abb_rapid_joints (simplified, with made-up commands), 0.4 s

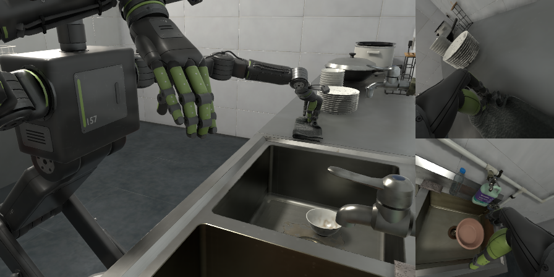R joints 123 46 -89 109 -97 104 -97, 460 -207 1109, 0 0 -100, 91 -42 0, 96, tips 15 -12 123, 21 106 124, 4 106 125, -13 107 122, -28 104 102. L joints 84 65 -97 41 60 -54 59, 494 754 835, 0 10 -99, -35 -93 -10, 0, tips 8 -36 123, 22 -49 125, 5 -54 128, -12 -48 122, -28 -49 109. Torso joints 329. Camera 702 -600 1248, -43 83 -35, 89 45 -1
T_ROB_R: MoveAbsJ [123.5,45.7,-88.7,109.3,-97.1,103.8,-96.7], v10, fine, tool0;
T_ROB_R: g_MoveTo 96.0;
T_ROB_R: Set_thumb [14.9,-12.0,123.1];
T_ROB_R: Set_index [21.1,105.6,124.2];
T_ROB_R: Set_middle [4.0,106.3,125.3];
T_ROB_R: Set_ring [-12.5,106.7,121.6];
T_ROB_R: Set_little [-28.1,104.4,102.2];
T_ROB_L: MoveAbsJ [84.3,65.3,-97.3,40.7,60.4,-54.4,58.9], v10, fine, tool0;
T_ROB_L: g_MoveTo 0.3;
T_ROB_L: Set_thumb [7.6,-36.3,123.4];
T_ROB_L: Set_index [21.7,-48.7,125.2];
T_ROB_L: Set_middle [4.5,-54.5,127.8];
T_ROB_L: Set_ring [-12.2,-47.6,122.0];
T_ROB_L: Set_little [-27.6,-48.9,109.3];
Set_torso [328.8];

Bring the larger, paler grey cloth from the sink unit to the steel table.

T_ROB_L: MoveAbsJ [83.4,64.7,-97.0,38.7,61.1,-53.2,58.0], v20, fine, tool0;
T_ROB_L: g_MoveTo 0.0;
T_ROB_L: Set_thumb [20.6,-77.7,100.6];
T_ROB_L: Set_index [17.7,-24.6,111.7];
T_ROB_L: Set_middle [5.1,-36.2,117.7];
T_ROB_L: Set_ring [-12.1,-47.3,121.9];
T_ROB_L: Set_little [-27.5,-49.6,109.2];
